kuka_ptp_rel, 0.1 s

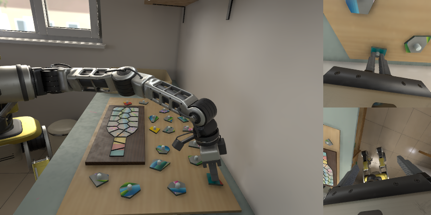R joints 155 29 -110 93 -35 103 -120, 320 -118 331, 0 0 -100, 0 -100 0, 110. L joints 101 42 -120 34 -78 69 -143, 606 529 35, 23 23 -95, -71 70 0, 12. Torso joints 224. Base. Camera 848 118 431, -72 57 -39, 60 80 7

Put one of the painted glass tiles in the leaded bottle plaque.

R: PTP_REL {A1 -0.02, A2 -0.05, A3 0.00, A4 -0.04, A5 0.00, A6 0.00, A7 0.00}
L: PTP_REL {A1 1.90, A2 1.01, A3 -0.58, A4 2.85, A5 -0.99, A6 0.75, A7 2.87}
L: GRIP(0.0)
